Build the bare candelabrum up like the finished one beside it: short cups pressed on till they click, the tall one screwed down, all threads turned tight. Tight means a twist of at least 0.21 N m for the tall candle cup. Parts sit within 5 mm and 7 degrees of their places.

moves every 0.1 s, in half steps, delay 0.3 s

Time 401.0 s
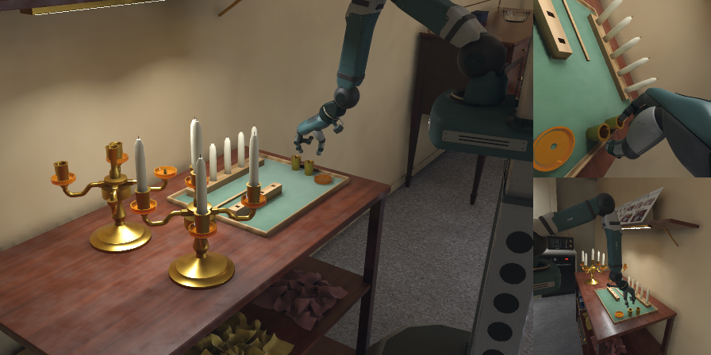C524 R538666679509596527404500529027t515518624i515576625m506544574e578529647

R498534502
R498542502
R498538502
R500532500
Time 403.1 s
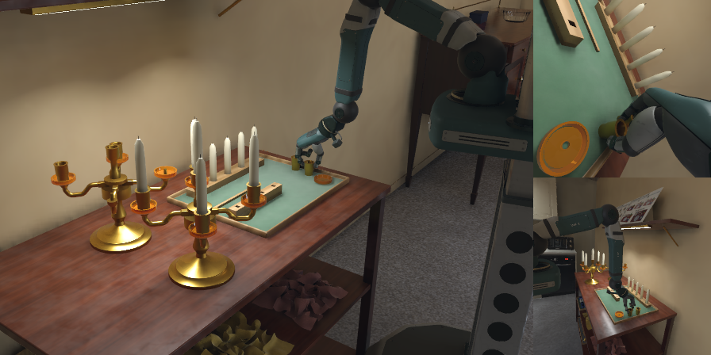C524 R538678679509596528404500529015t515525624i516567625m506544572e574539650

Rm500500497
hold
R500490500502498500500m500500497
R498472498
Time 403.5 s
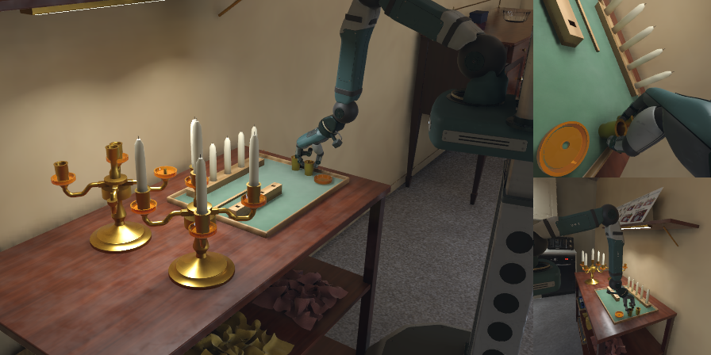C524 R538678679509596528404500529015t515526624i515567625m507544568e574539650

R487452486500496500500m500500497
R468438466500490500500
R450434447500484500500
R435434430500480500500m500501498
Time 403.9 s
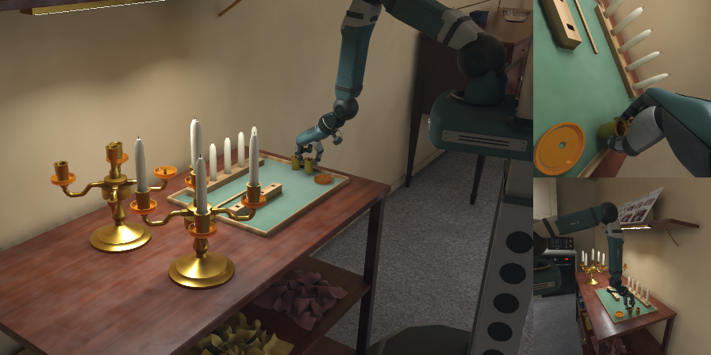C524 R537672678508595529404500528015t515526624i515567625m507544565e575534648

R424436420500476500500
R419442414500476500500
R417446413498476500500
R416448411498476500500
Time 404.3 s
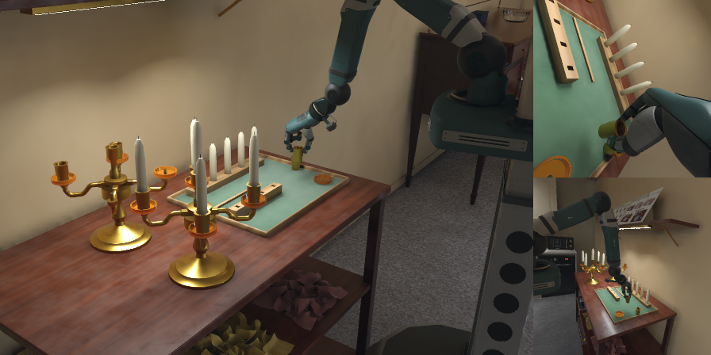C524 R526660667505595529401500516015t516526624i515567625m507544563e576526639

R416450411500476500500
R416454411500478500500
R414456409498478500500
R414456407500480500500
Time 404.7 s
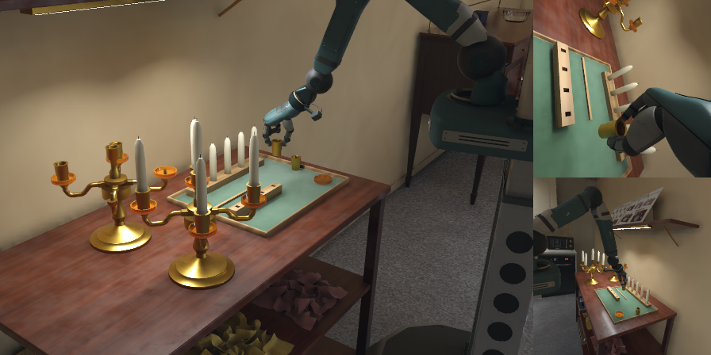C524 R509648650500595530400500498015t516526624i515567625m507545562e575519626

R416458407500480500500
R414460407500480502500
R414462407498482502500
R414464407498484500500
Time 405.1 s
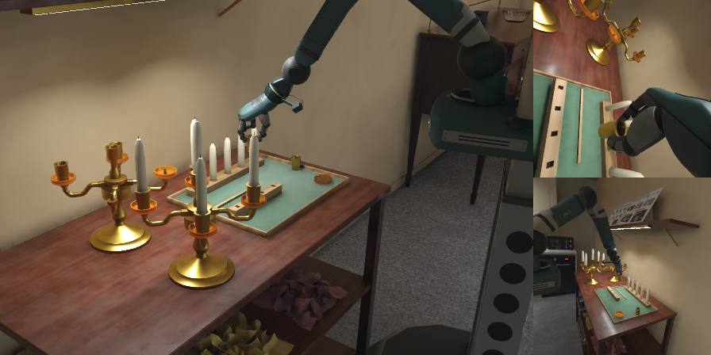C524 R488638629495596529402501480015t516526624i515567625m507545562e572518613

R414466407500484500500
R414470407500484502500
R413472405500484502500
R413476405500486500500t500512497
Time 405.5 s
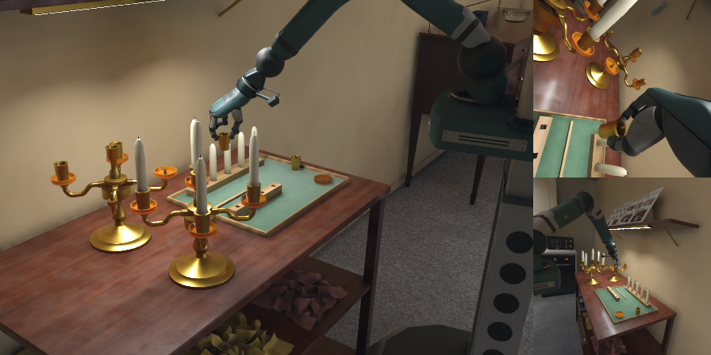C524 R471631613492596528405501469015t516526624i515567625m507545562e569521607

R416484407498488500500
R417492413498488502500
R432504428500490502500
R455518450500492502500
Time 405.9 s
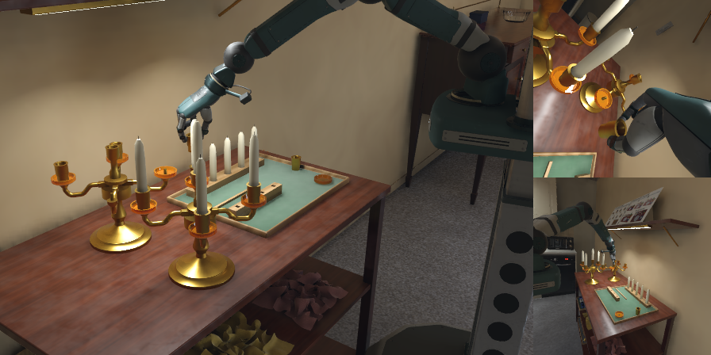C524 R450626591489596527409501458015t515526624i515567625m507545562e560535598

R476520474
R492510489
hold
R500500500
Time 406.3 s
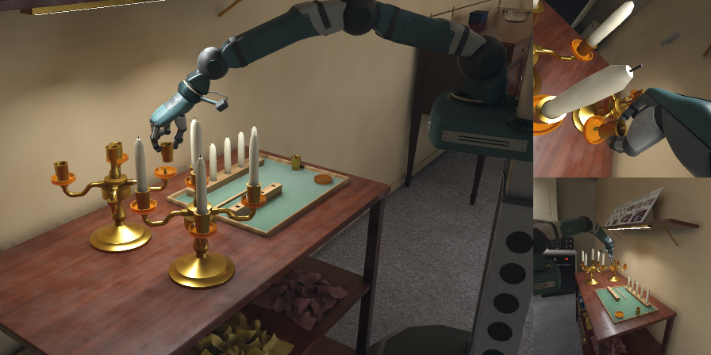C524 R440629580487596526412501453015t515526624i515567625m507545562e554550593

R500500500
R500502500
R500506502498502502500
R498510502
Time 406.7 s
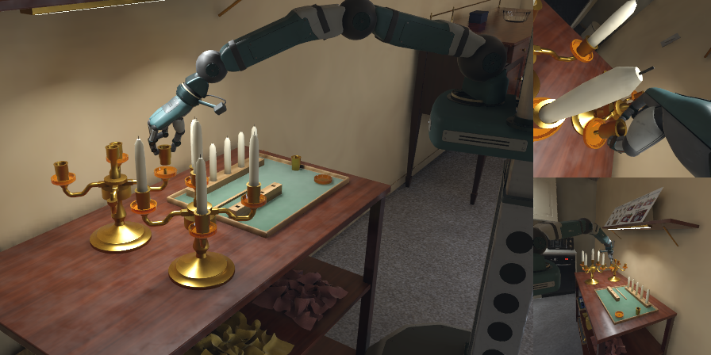C524 R439629580487596526412501453015t515526624i515567625m507545562e554551593

R499510504498502500500
R498510502498502500500
R500510502498502500500
R500510502498502500500
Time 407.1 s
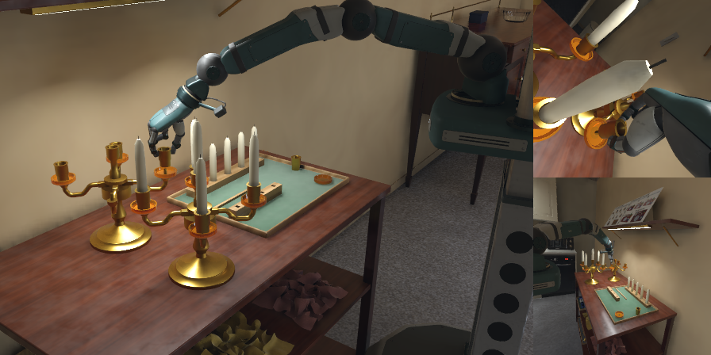C524 R439631580486596525411499454015t515526624i515567625m507545562e553551593

R498510502
R498510500
R500510500
R502512500
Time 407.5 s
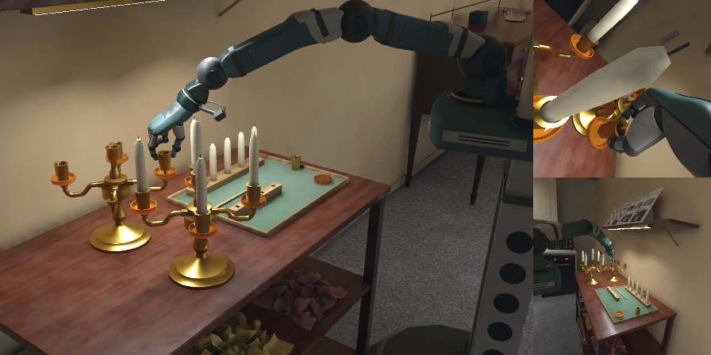C524 R439633580486596525411499455015t515526624i515567625m507545562e553553593

R502512500
hold
R500502500
hold
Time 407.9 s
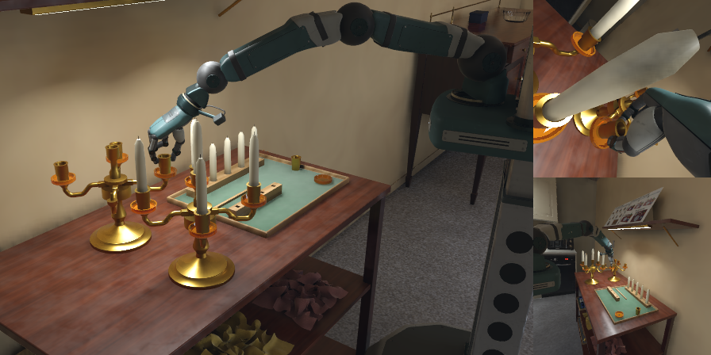C524 R439636580486596525411499455015t515526624i515567625m507545562e553554593

hold
hold
Rt502524492i504475491m500500502
R500508502t504540482i507461480
R502514502t506547475i509454472
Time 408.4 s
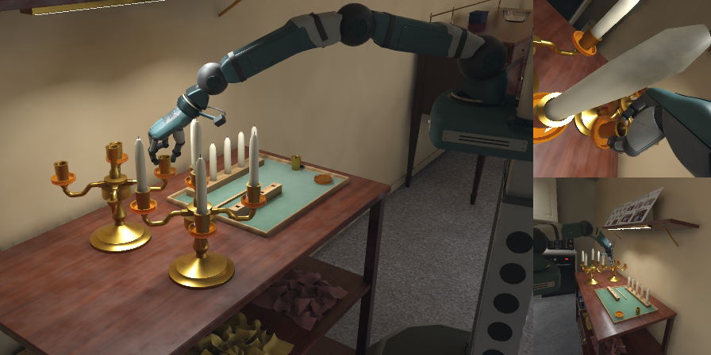C524 R439636580486596525411499455015t515526624i515567625m507545562e553554593

R504518501t507547475m500500499
R504522501i509454472
R502526502
R504528501t510544476
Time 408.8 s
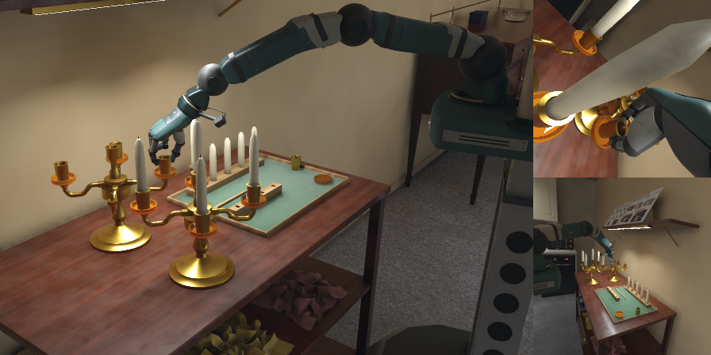C524 R439637580486596524411498455012t512528623i515566625m507545564e553554593

R504526501
R504528499
R504530499t511541478i510453471
R506532501t511542477i510453472
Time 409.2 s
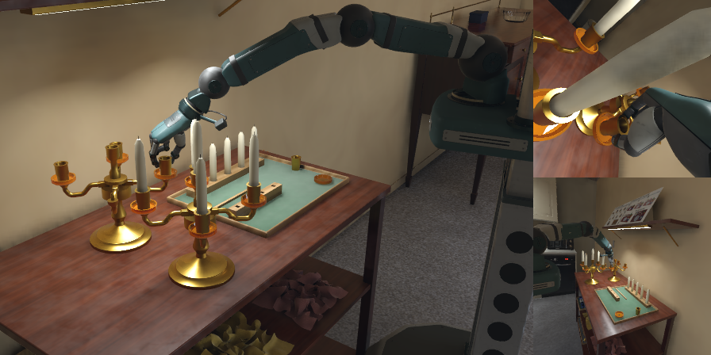C524 R439638581485596524411497455009t511532622i515567625m507545563e553555593

Rt508526485i507467478
R506502499500500500500
Rt511523486
Rt511521487i505479485
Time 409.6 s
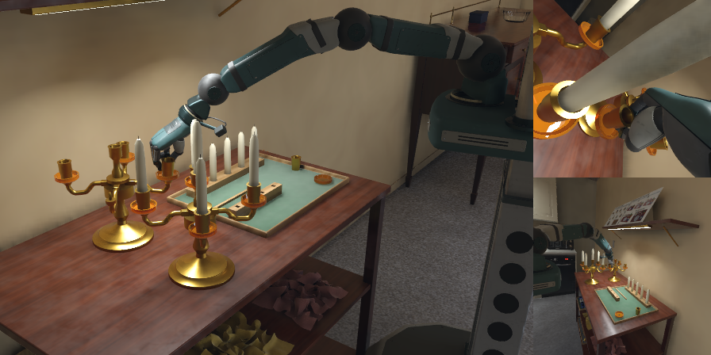C524 R439642581486596525410499455000t510549616i518550620m507545563e552557593

Ri505479486
Rt506484510i496522510m500498512
R502498500500500500500t506482510
hold
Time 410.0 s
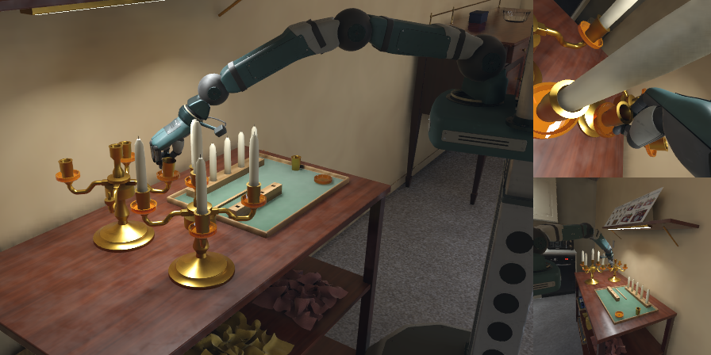C524 R439642581486596524410498456000t510557614i520539616m506545563e552557593

Rt506487506
Rt506490505i498516506
Rt506493504
Rt507501500i501501501m500500499
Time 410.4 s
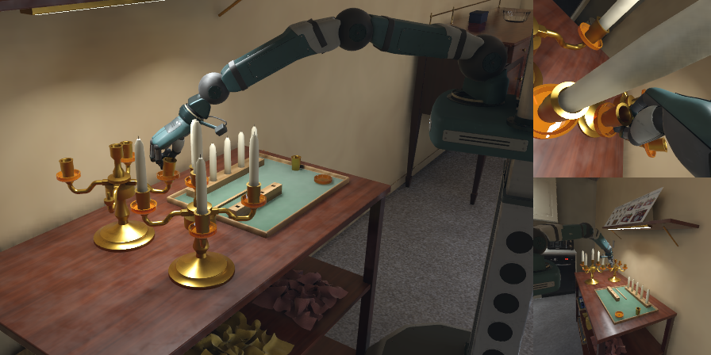C524 R440642581487596524410499456000t508549620i518548621m507543574e552557593

Rt509518489i504483490m500500497
Rt512529480i507472480
R500498502t510522486i504480487m500500497
R499490504t509513494i502492496m500500497
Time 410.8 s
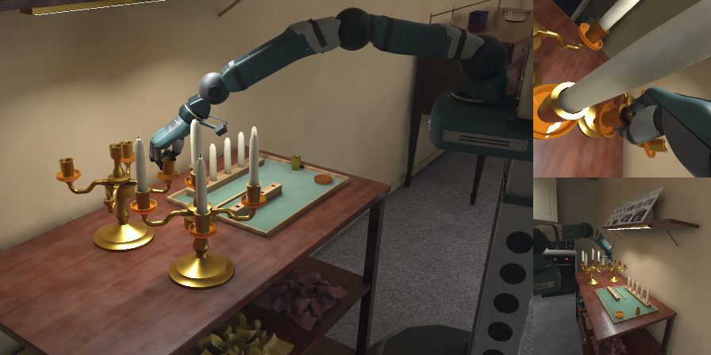C524 R439642581486596524410498456000t508552619i518546621m507544574e552557593

R499484506t508507498i500499501m500500497
R499486506t506487507i497518508m500499503
Rt507495503i498509504m500498501
Rt507490506i498511506m500499503
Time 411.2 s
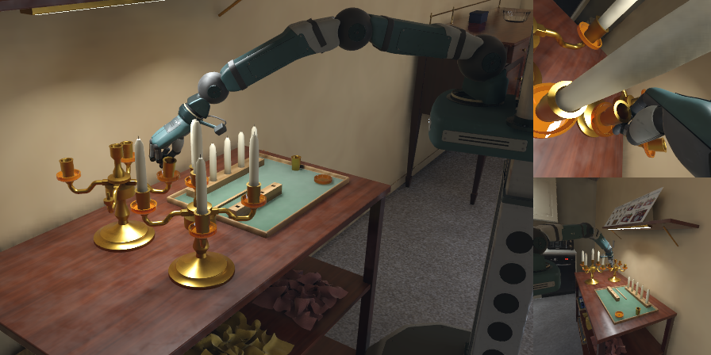C524 R439641582486596524410498456000t509554618i519541618m506545571e552556593

R500500500500500500500t506491505
Rt506485504i499512505
R499498504i499513504
R497496507i499515504
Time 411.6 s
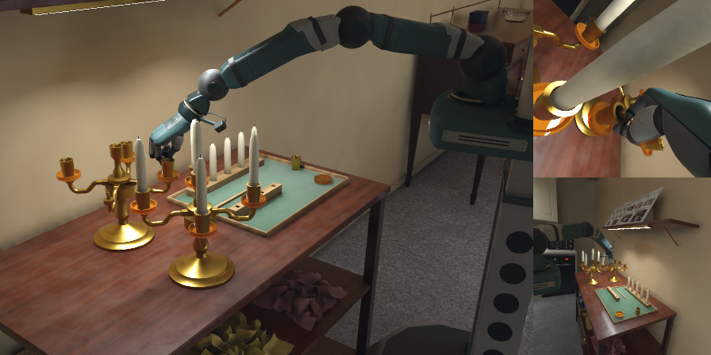C524 R439640582486596525410499456000t508551620i518546622m506544573e552556594

R497490507500502500500i499512503
R497482505i500501500
R499476504i500497499
R500472502
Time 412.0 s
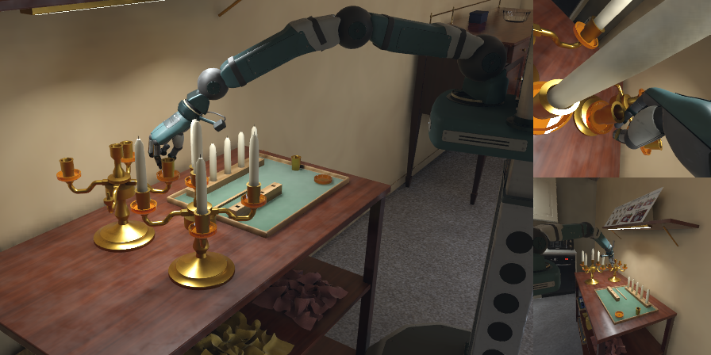C524 R439639583487596525410499457000t514538623i517560627m506544574e552556594

R500470500
R502472498
R503478495t501500501i499499500
R505482493500498500500
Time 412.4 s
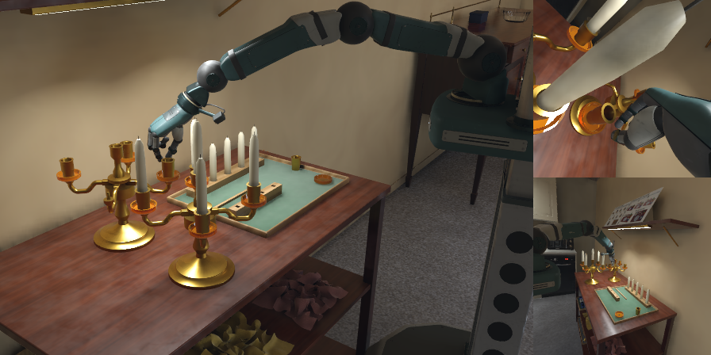C524 R439634583486596525410498457000t514537624i517557626m506544574e553553594

R504488491
R504492491
hold
hold
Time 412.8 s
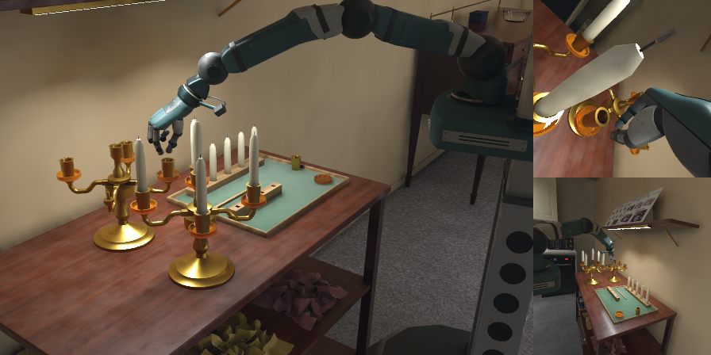C524 R439629582486596525410498456000t515537625i516557626m506544574e554550594

hold
R501498496496506499500
R503496493489512496500
R502494491485518495500
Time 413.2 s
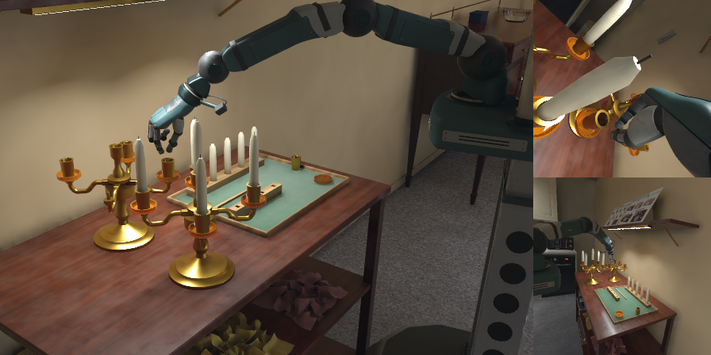C524 R440629581486596524410498456000t515537625i516556626m506544574e554549594

R504496489480524494500
R505498487478528492500
R503498485478528492500
R503502487480524492500
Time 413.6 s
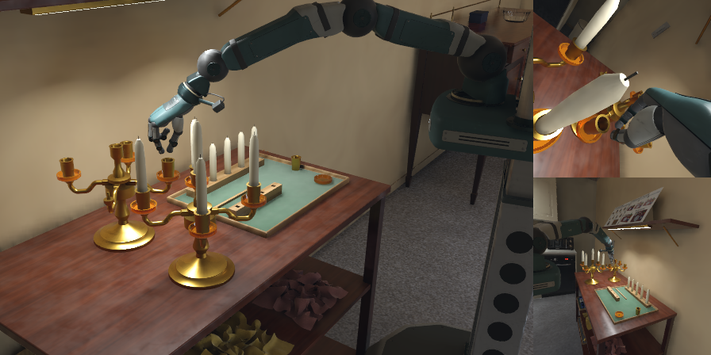C524 R440628579491598517406498465000t515537625i516556626m506544574e554549593

R504504489484520493500
R503504493489516496500
R501504496491510498500
R502508498
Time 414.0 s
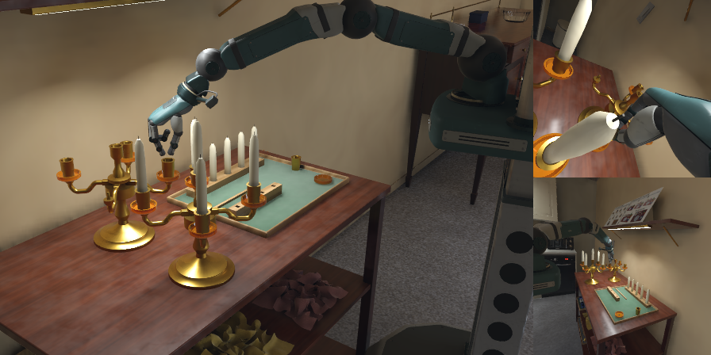C524 R441629576499600503401499484000t515537625i516556626m506544574e554550593

R500514500
R500514502500500500500
R502514502
R502518502
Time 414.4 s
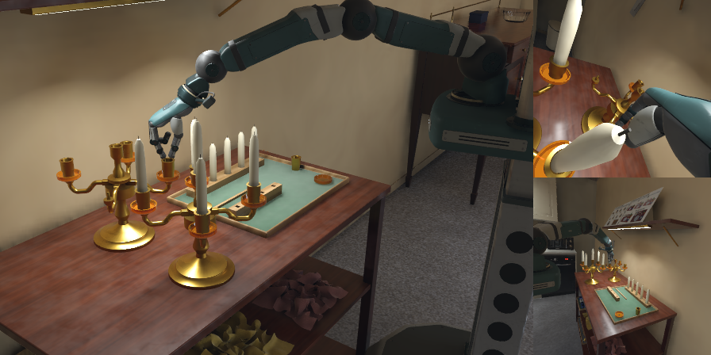C524 R442630575500600498400500491000t515537625i516556626m506544574e554551592

R502522502
R504526501
R504530501
R505532503i499502500
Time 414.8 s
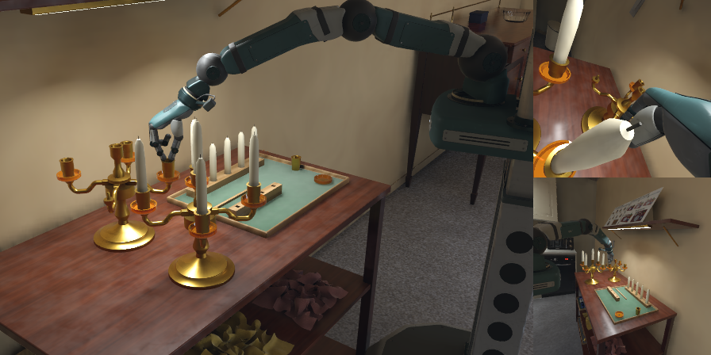C524 R441631575499600498400499491000t515537625i516555625m506544574e553552592

R507536503
R507536503i499503501
R507536503i499504501
hold
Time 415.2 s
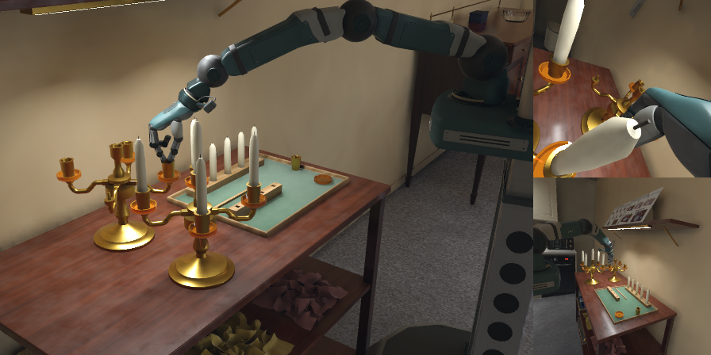C524 R441632575498600498400498491000t515537625i516554625m506544574e553552592

hold
R507540503i499505502
R507542503
R507544503t501504499i500501501
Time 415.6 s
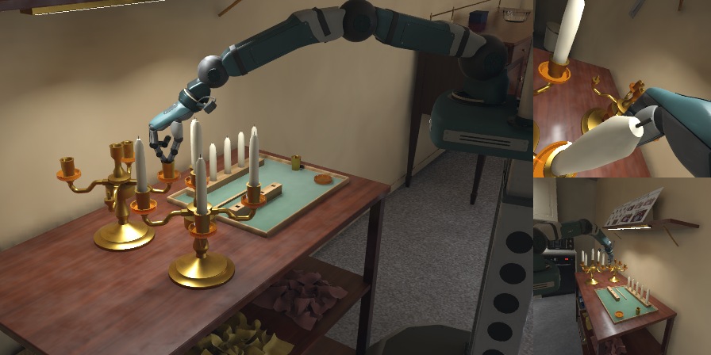C524 R441632575498600497400497491000t515537624i516555624m506544574e553552592

Rt501509497i501496498m500500497
Rt500499500i499503501m499500500
Ri499504502m500500501
hold
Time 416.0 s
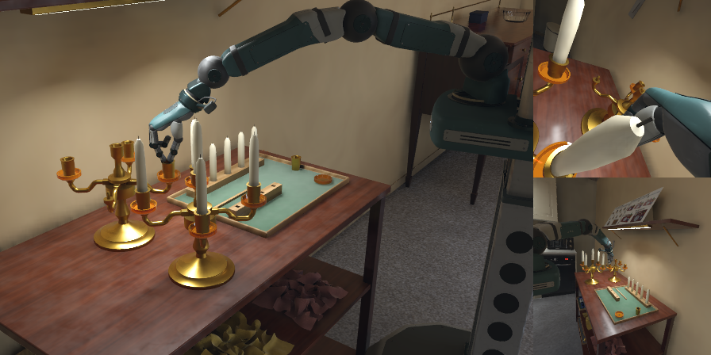C524 R441632575497600497400497491000t515540624i517553624m506544574e553552592

Ri499506503
hold
Ri499507502
R507544505i499507502
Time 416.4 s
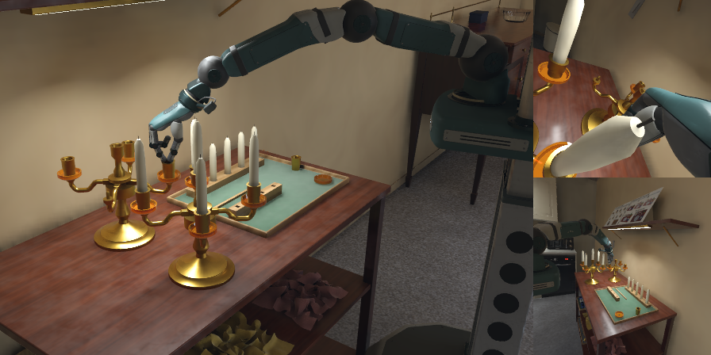C524 R441632575497600497400497491000t515537624i517553624m506544574e553552592

Ri499508502
R507536503
R507528503i498508503
R505520503i498508502
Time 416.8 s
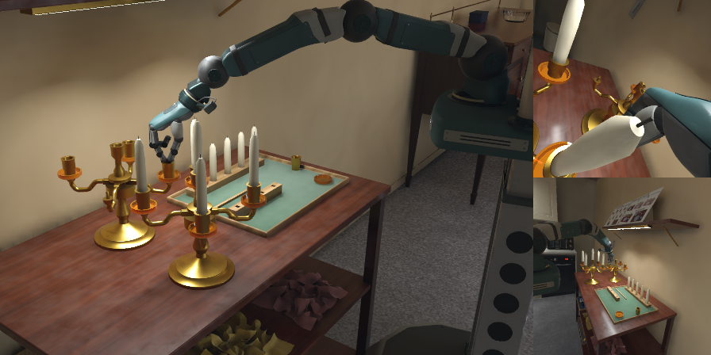C524 R441632575497600497400497491000t515537624i516554625m506544575e553552592

R503512504i499508502
R502506502
R500498502i499507502
R500492502
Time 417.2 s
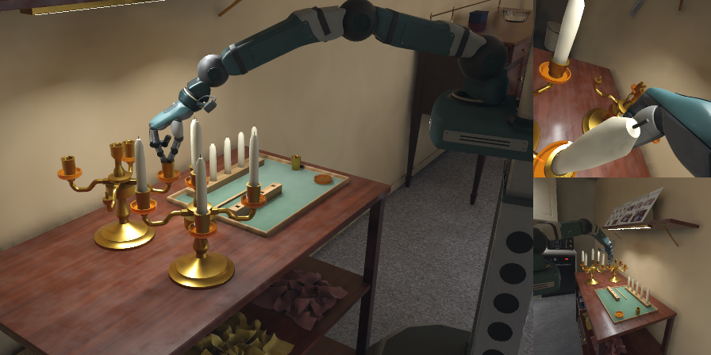C524 R442631575499600498400499491000t515538624i516556626m506544575e554552592

R500490502
R500490502i500497499
Ri501494498
hold
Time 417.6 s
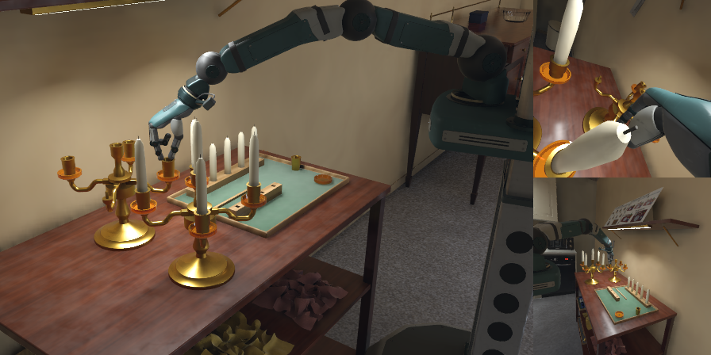C524 R442630575500600498400500491001t515537624i515563628m506544575e554551592

R500500500
Ri500499500
R500502502
R499504506500502500500
R499508506
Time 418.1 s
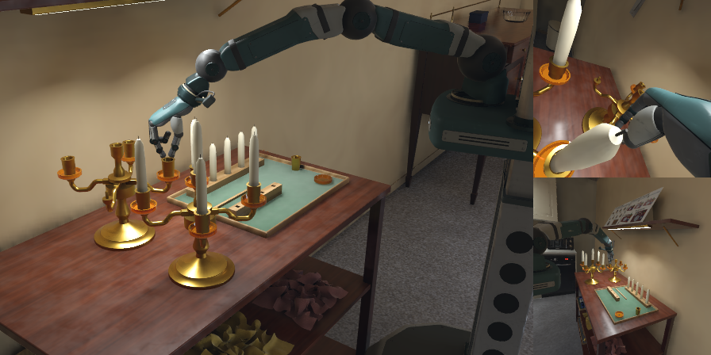C524 R442629575500600498400500491000t515537624i516557626m506544575e554550593

R501510504
R502512500
R500512500
R500516502
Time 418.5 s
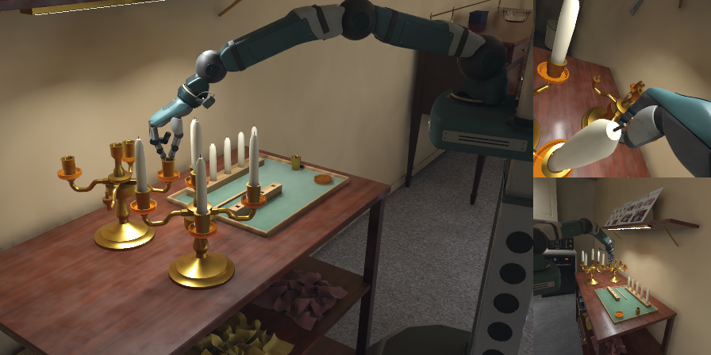C524 R442630576500600498400500491000t515537624i516557626m506544575e554551593

R500520502
R502526502i500501500
R502530502i500502500
R502534502
